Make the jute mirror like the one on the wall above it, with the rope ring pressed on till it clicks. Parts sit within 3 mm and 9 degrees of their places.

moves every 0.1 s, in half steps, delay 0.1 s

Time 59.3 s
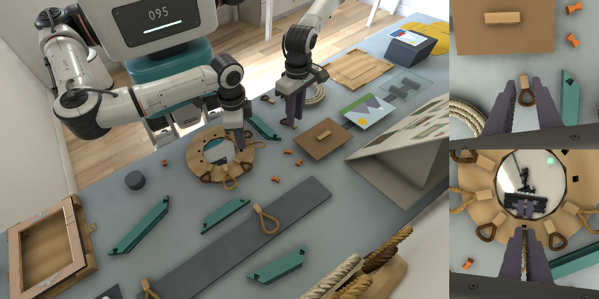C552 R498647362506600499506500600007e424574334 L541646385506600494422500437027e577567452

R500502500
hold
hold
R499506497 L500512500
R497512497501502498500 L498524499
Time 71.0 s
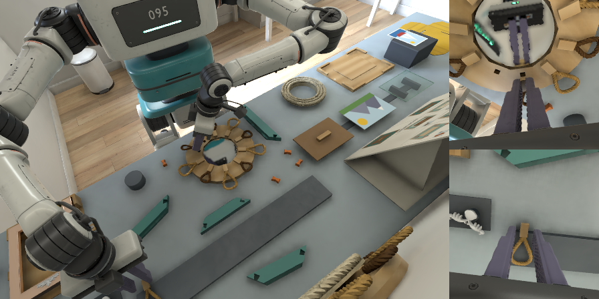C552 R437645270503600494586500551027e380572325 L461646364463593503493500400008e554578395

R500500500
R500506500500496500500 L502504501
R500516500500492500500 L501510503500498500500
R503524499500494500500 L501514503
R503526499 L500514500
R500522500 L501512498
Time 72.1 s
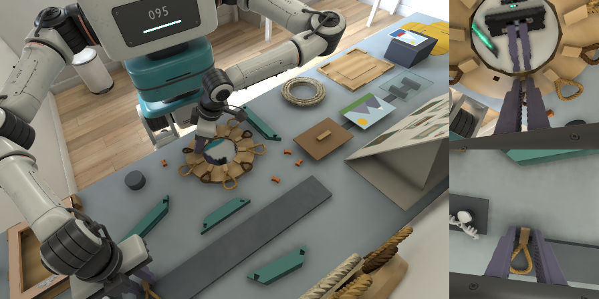C552 R437652269503600494584500554027e381575325 L461650364463593502494499400008e554581396

R500500500500500500481 L500500500500500500513
hold
hold
hold
hold
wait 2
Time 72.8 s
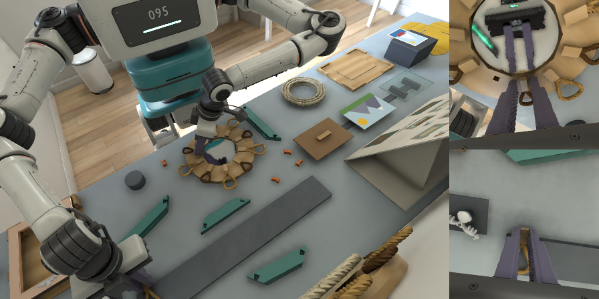C552 R437652269503600494584500554011e381575325 L461650364463593502494499400021e554581396

hold
R499484502 L506486500
R499458504500500500497 L517462499
R502438520500512500500 L540444507501508498500
R509432547500532500500 L568438516499520496500
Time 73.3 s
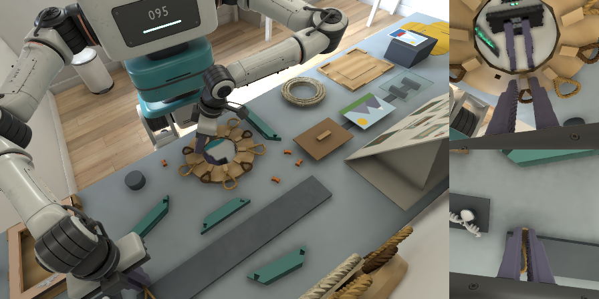C552 R437646270503600494585500553008e379572325 L464644364463593502493499400021e557577398

R515446568500552500500 L592452529498534493536
R521472581503564499500 L606478537499546489500
R523494588503568499500 L613496542497550489500
R525502589502568501500 L614502542496552488500
R525502590502570501500 L614502549496554488500
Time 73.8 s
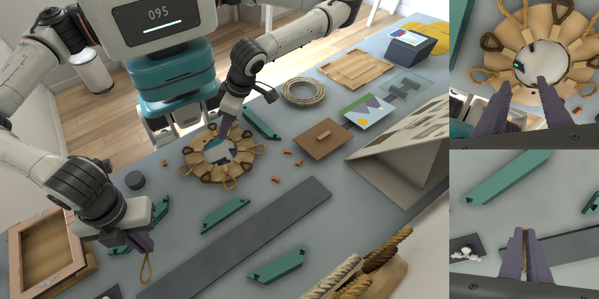C552 R442636290500600492600500501007e373569326 L492636373473596511457499410057e569570415

R525502589503570499500 L613502553496554488500e532482576
R525502589503570499500 L607502557493552489500e531482590
R525500589503570499500 L603502564492552491500e524486599
R525500589503570499500 L599502571492552491500
R525500589503570499500 L593500575490550492500
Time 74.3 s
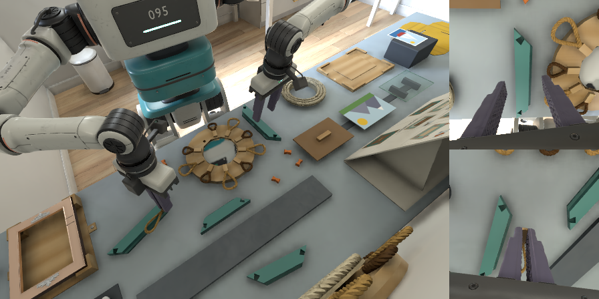C552 R449636315496600494579499439007e377571325 L522637390489598514418499442057e576566442

R525500589502570501500 L587500580490550492500
R525500590502570501500 L582502584491548495500
R525502589503570499500e540506499 L579502585491548497500
R523500588502570501500 L578500587491548497500
R523500588500570500500 L572508581491544497500
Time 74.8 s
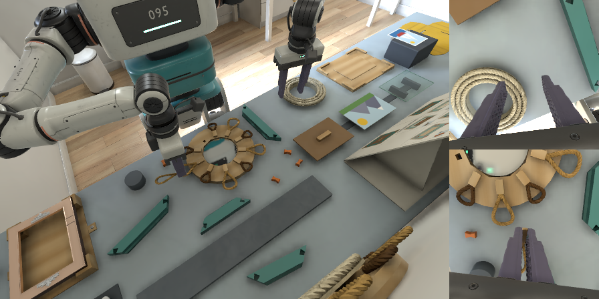C552 R456637340494600498524500403007e388573325 L545637413498600506401499486057e568563484

R525500589501570498500 L564524572492540497500e432490610
R527502589503570499500 L547534554496530499500
R527502589502570501500 L523538527498516499500
R523514582502566501500 L508532509
R520534574502560501500
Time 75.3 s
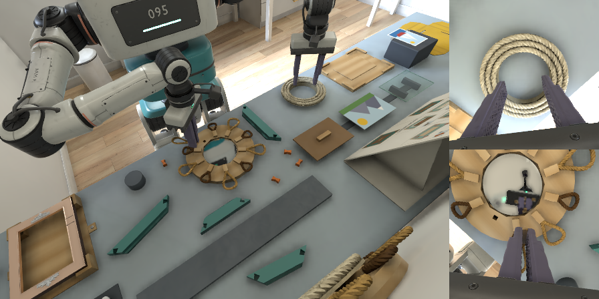C552 R463637365494600502459500409007e403578327 L558644427500600500401500513057e557561500

R513544555500544500500 L500502500
R505542529501522498500
R501530509
R500514500
R500504500500500500500
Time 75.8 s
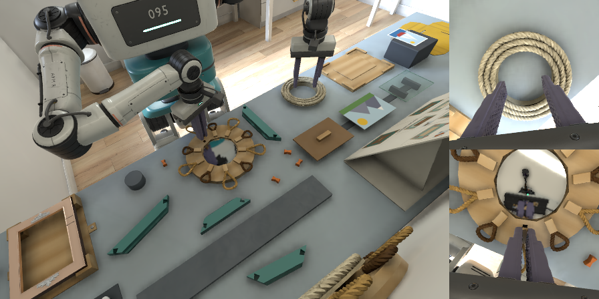C552 R465647375495600504436500423007e407584329 L558645427500600501401500512057e557561500

R500500500
hold
R501502498 L500506500
R501508496 L498518499497500501500
R501514498 L497528501
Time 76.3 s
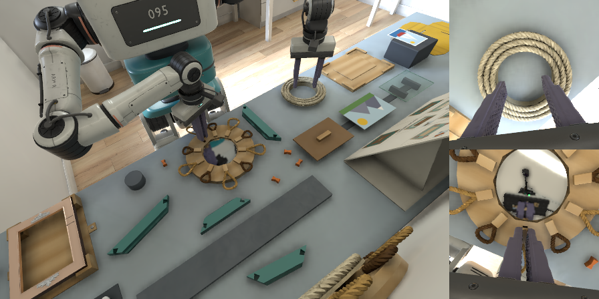C552 R466648374495600504436500423007e407585329 L558647427500600500401500512057e558561500

R500512500 L499528502
R500510500 L500522500
R501512498 L501514498
R500510500 L500508500
hold
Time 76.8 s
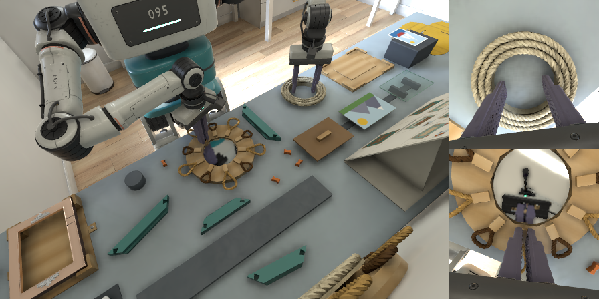C552 R466651374495600504437500423007e406586330 L558652427500600500401500512057e559560498

hold
R500500500
hold
R500500500500500500514 L500500500500500500522
hold
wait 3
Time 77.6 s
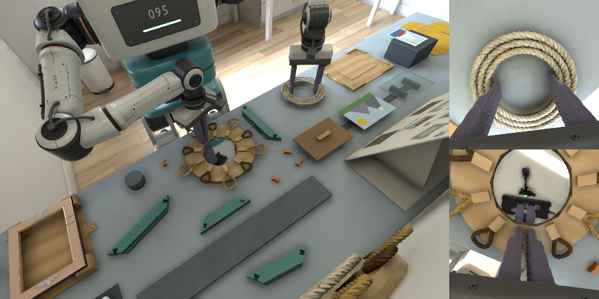C552 R466651374495600504437500423021e406586330 L558653427500600500401500512076e559560498

hold
R501486498 L500484500
R501460496 L501458498
R494440479 L496438488500498500500e495510503
R480430453 L486430466500494500500e514518484
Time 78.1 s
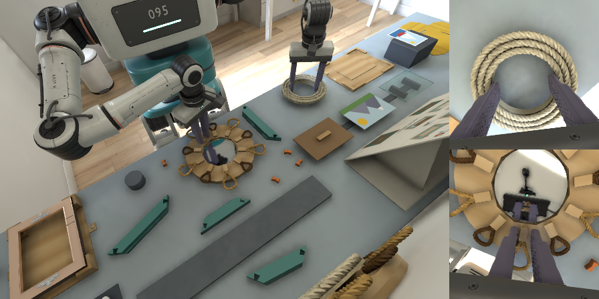C552 R466645373495600504437500423021e406582328 L558646427500600499401500512076e557561500

R465440427498500499540 L475444443500490500500
R454464411497500497540 L461472428502486501500
R448482403499500497540 L448492423502486501500
R448488398499500497540 L436500428500490500500
R449488401496500499540 L427502435500492500500
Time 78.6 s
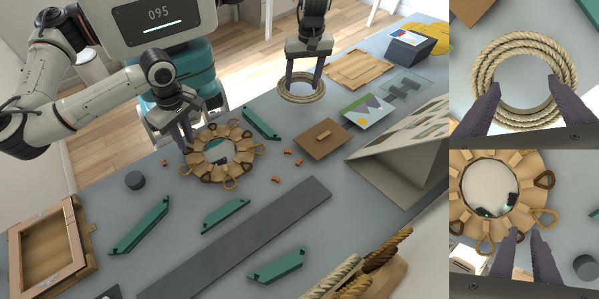C552 R454633351498600503436501423034e383575325 L547637409500600500400500501076e571564478

R451488408496500499540 L425500439500492500500
R458490425496500499540 L425500441498494499500
R471492448496500499540 L422500444498494499500
R485494470498500499525 L419500446499494502500e503502377
R496498488 L419500446499496502500e494500380
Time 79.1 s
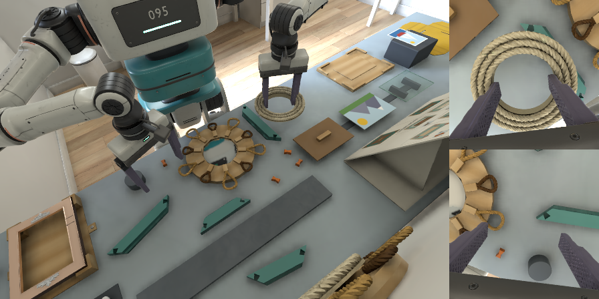C552 R443630331500600501437500423128e369573327 L526637393501600500400501495076e577566444

L418498447500496500500
L418500447500496500500
L418500447499496502500
L418500447497496501500
L418500449497496501500e444504403
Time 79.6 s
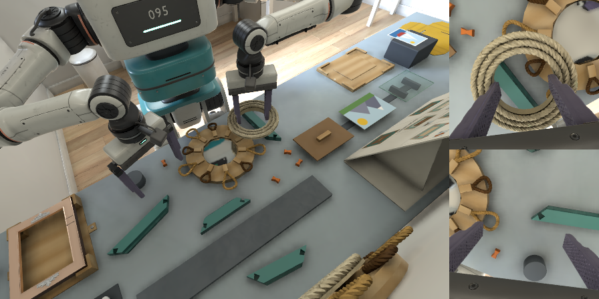C552 R443631330499600501437500423128e369573327 L503637378501600501400501491076e567568411

L418500449499496502500e443498413
L422506449499496502500
L429520453497496501500
L446532467
L470536482500498500500
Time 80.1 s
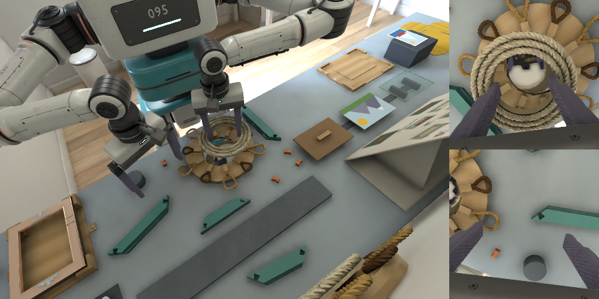C552 R443631330499600500437500423128e369572327 L482640365501600500401501487076e550571391

L490528492
L499514497
hold
hold
hold
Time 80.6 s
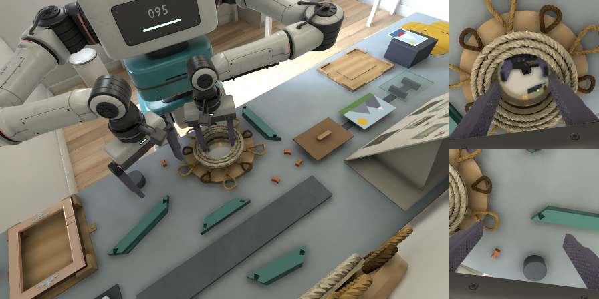C552 R443630330499600500437500423128e369572327 L479645363501600500401501486076e549573390

L502506501499500502511
L501512503
L501514503
L500512500
L500510500
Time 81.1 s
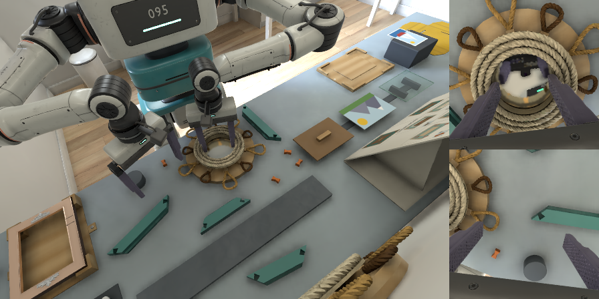C552 R443630330499600500437500423128e369572327 L480647363500600500401500486077e550575391

L500508500
L500510500
L500514500
L500516500
L500522500500502500500
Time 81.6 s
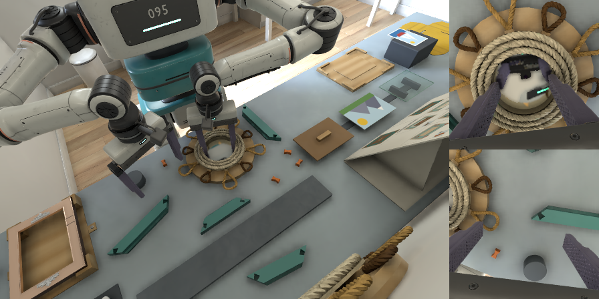C552 R443630330499600500437500423128e369572327 L480649363500600499401500486077e549576391

L500528500
L500532500
L500534500
L500530500
L500524500
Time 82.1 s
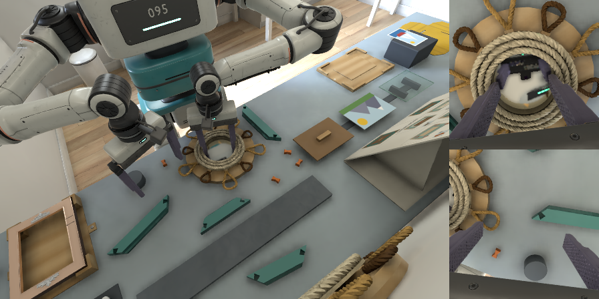C552 R443630330499600500437500423128e369572327 L480650363500600499401500486077e549576391

L500514500
L500506500
L500498500
L500494500
L500490500
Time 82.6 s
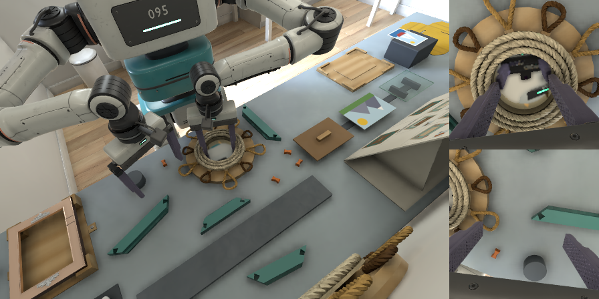C552 R443631330499600501437500423128e369572327 L480650363500600500401500487077e549576391

hold
hold
hold
L498500499
L498502499500500500490
L500502500500500500490
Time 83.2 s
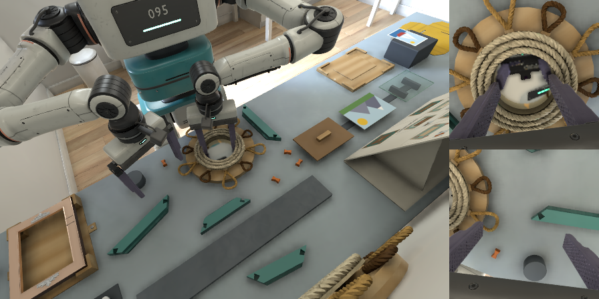C552 R443630330499600500437500423128e369572327 L479649363500600500401500487077e549576391

L500498500500500500490
hold
hold
L501502503500500500503
L502498501
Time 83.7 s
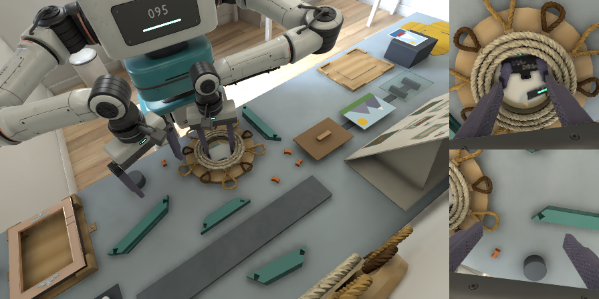C552 R443630330499600500437500423128e369572327 L479649363500600500401500487071e549576391

L500478500
L500454500
L501436496
L501424490
L503416480
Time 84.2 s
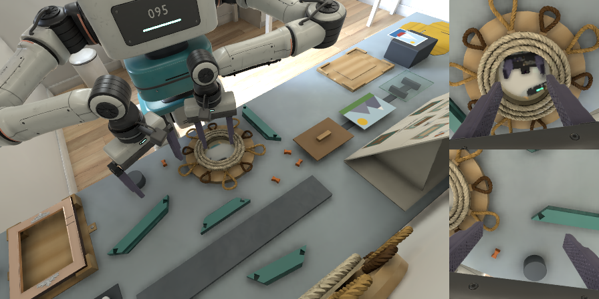C552 R443630330499600500437500423128e369572327 L480638363500600499401500487070e550569390

L503416472502500501540
L505432472500500500540
L505452479500500500540
L502476488500500500540
L499494496500500500539
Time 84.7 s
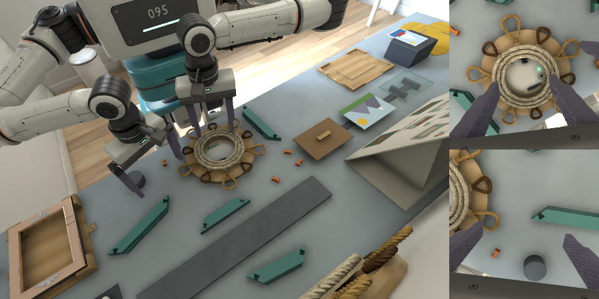C552 R443630330499600500437500423128e369572327 L481619356499600499401499487100e548560389

hold
hold
hold
L500500500
hold
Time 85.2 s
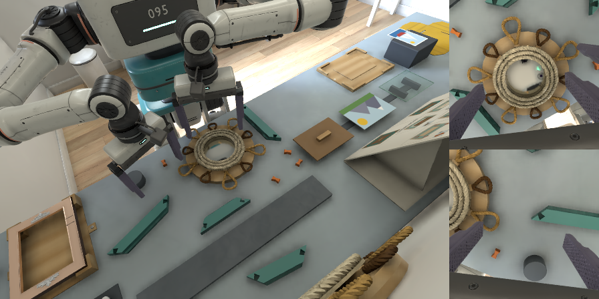C552 R443630330499600500437500423128e369572327 L481619356499600499401499487128e548560389

hold
hold
hold
hold
hold
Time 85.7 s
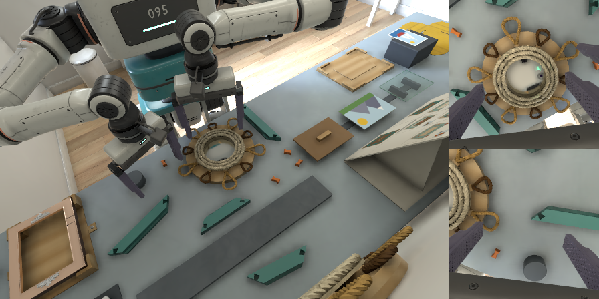C552 R443630330499600500437500423128e369572327 L481619356499600499401499487128e548560389

hold
hold
hold
hold
hold
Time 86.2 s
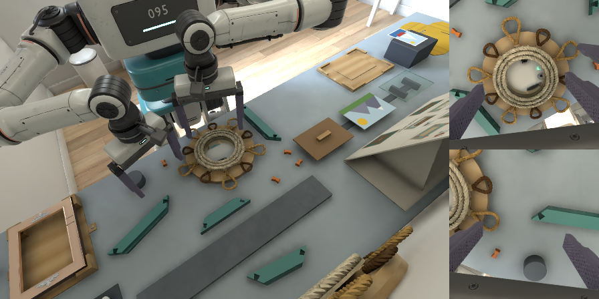C552 R443630330499600500437500423128e369572327 L481619356499600499401499487128e548560389

done
